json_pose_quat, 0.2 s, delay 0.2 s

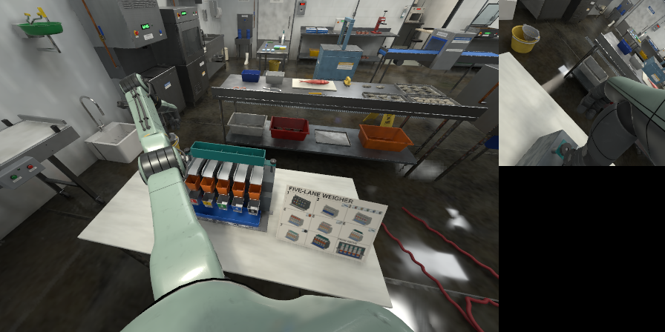R 888 -117 423, -14 -4 -99, 81 -58 -9, 69, tips 19 12 149, 31 100 150, 8 101 150, -13 48 79. Base. Head -33 45. Camera 98 -44 881, 59 -39 -71, -55 -83 0
{"arm": {"position": [0.888, -0.117, 0.423], "rotation": [0.013, -0.886, -0.457, 0.073], "gripper": 0.069, "thumb": [0.019, 0.012, 0.149], "index": [0.031, 0.100, 0.150], "middle": [0.008, 0.101, 0.150], "ring": [-0.013, 0.048, 0.079]}, "base": [0.000, 0.000, 0.000], "head": [-0.585, 0.786]}

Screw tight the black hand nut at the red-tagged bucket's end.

{"arm": {"position": [0.893, -0.112, 0.433], "rotation": [0.009, -0.887, -0.457, 0.070], "gripper": 0.096, "thumb": [0.019, -0.002, 0.149], "index": [0.031, 0.114, 0.150], "middle": [0.008, 0.114, 0.150]}, "base": [0.000, 0.000, -0.001], "head": [-0.587, 0.786]}
